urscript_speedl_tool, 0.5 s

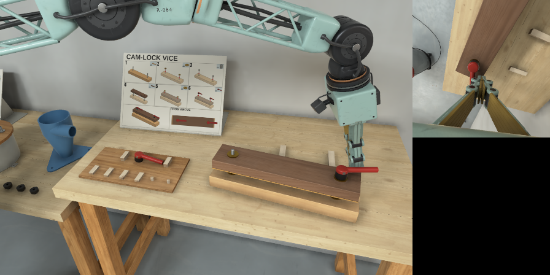R 373 530 671, 28 96 2, 7 -4 100, 0. Camera 1490, -2 55 84, 100 4 0

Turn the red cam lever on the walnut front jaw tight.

speedl(in_tool([0.122, -0.119, -0.041, 0.01, 0.07, -0.35]), a=5)
rq_move(255)
